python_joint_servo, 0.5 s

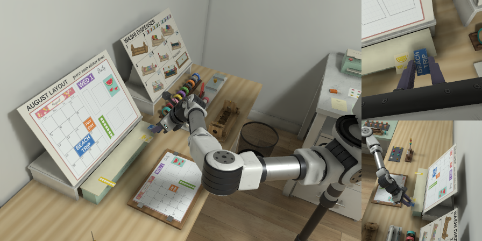R joints -26 95 101 107 128 62 -74, 811 -264 92, 61 -23 -76, -35 -94 0, 28. Torso joints 611. Camera 645 632 908, 6 -76 -65, -99 -14 7
arm.servo_j([-0.456, 1.651, 1.760, 1.862, 2.242, 1.074, -1.284])
arm.gripper.move(0.028)
torso.move(0.611)

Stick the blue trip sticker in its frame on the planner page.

arm.servo_j([-0.738, 1.720, 1.784, 2.001, 2.012, 0.753, -0.773])
arm.gripper.move(0.024)
torso.move(0.613)
